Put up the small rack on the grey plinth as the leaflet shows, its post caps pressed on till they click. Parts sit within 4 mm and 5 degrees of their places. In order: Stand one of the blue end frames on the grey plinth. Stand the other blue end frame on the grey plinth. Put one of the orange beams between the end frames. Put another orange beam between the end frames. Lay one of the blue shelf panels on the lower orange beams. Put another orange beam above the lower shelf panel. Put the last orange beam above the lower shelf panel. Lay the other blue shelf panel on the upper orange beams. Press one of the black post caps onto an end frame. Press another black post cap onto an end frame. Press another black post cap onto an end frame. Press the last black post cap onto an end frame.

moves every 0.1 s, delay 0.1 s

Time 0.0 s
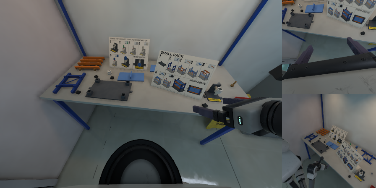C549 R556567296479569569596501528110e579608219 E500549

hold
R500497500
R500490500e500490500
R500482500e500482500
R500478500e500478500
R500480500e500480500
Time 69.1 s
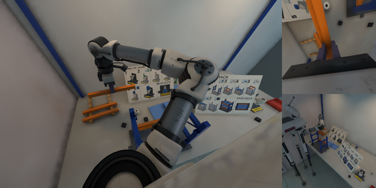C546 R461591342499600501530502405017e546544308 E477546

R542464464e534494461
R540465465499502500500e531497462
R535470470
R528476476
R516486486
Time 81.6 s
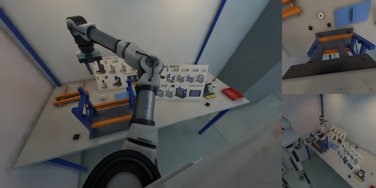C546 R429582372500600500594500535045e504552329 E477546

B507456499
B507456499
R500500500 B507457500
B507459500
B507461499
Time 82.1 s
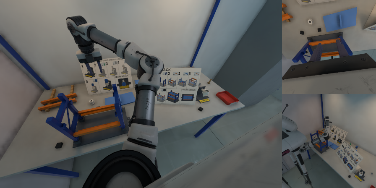C546 R429582371500600500594500535045e504551329 E477546

B506464499
B505468500
B504472500
B504476500
B503481500
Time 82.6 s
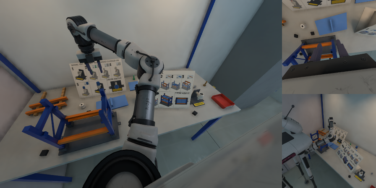C546 R429582371500600500594500535045e506552330 E477546

B502486500
B501492499
hold
hold
hold
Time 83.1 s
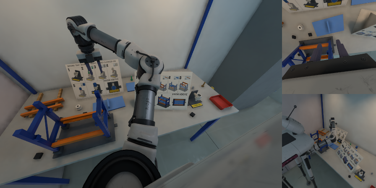C546 R429582371500600500594500535045e506552330 E477546

hold
hold
E502500
E519500
E548500
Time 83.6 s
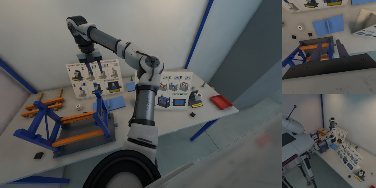C546 R432582372500600500594500534045e507552330 E478546

E584500
E615500
E634500
E639500
E628500
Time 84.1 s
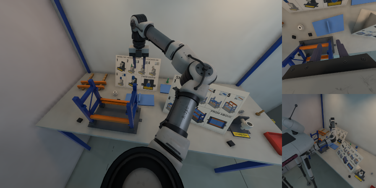C546 R518582386500600500598500479045e559552310 E510546

E603500
E567500
hold
hold
hold
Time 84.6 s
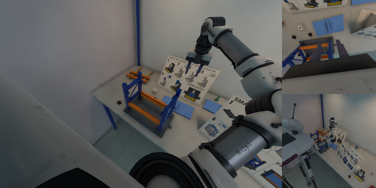C546 R573582369500600500584500445045e584552283 E531546

hold
hold
hold
R500515500
R500532500
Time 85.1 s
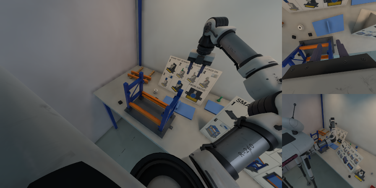C546 R573584369500600500583500445045e585552282 E532546

R501547500
R501554501
R500558501
R499559501
R499560500
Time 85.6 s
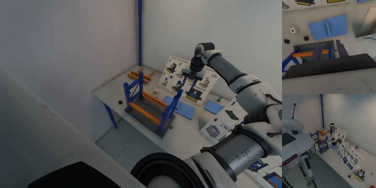C546 R574612369500600500583500445045e589566280 E532546

R500559500
R500556500
R500551500
R500541500e502524499
R500529500
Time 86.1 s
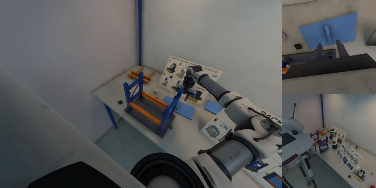C546 R574640369500600500583500445045e591580279 E532546

R500515500
R500505500
hold
R500500500
hold
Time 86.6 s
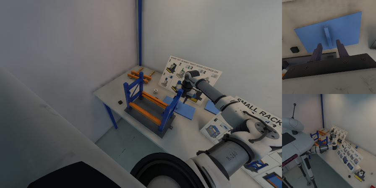C546 R574644369500600500583500445045e591582279 E532546

hold
R499510500
R499521500
R499525500
R499523501500500501500
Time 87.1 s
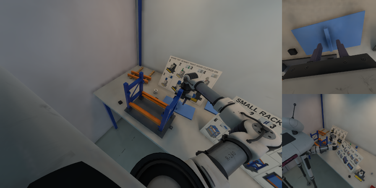C546 R573650369500600500583500445045e591585280 E532546

R499520500
R500517500
R500510500
R500504500
hold
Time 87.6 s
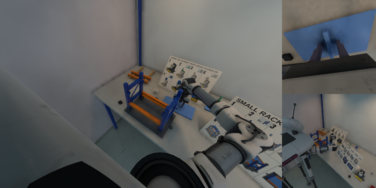C546 R573658369500600500583500445045e590589280 E532546

R500500500500500500460
R500500500500500500460
R500500500500500500460
R500500500500500500460
hold
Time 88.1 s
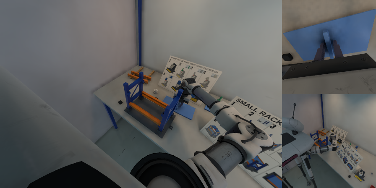C546 R573658369500600500583500445019e590589280 E532546

hold
hold
hold
hold
hold
